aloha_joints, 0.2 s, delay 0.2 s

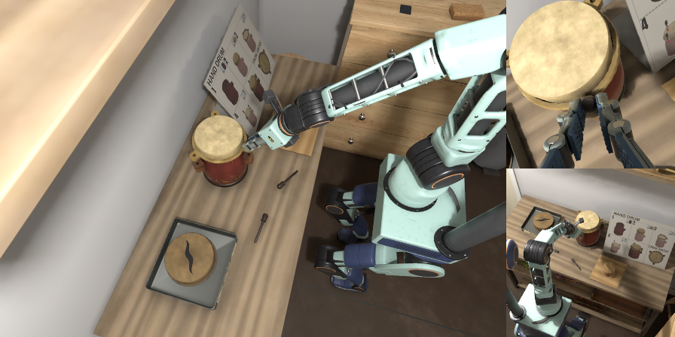R joints -29 1 -21 132 -35 17 59, 503 15 213, 56 -10 -82, -32 -94 -10, 17. Torso joints 280. Base. Camera 344 481 950, 15 -46 -88, -96 -28 -2
[-0.504, 0.012, -0.373, 2.303, -0.608, 0.296, 1.028, 0.12, 0.280, 0.000, 0.000, 0.000]

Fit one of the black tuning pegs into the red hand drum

[-0.500, 0.014, -0.374, 2.301, -0.573, 0.295, 0.994, 0.26, 0.281, 0.000, 0.000, 0.000]
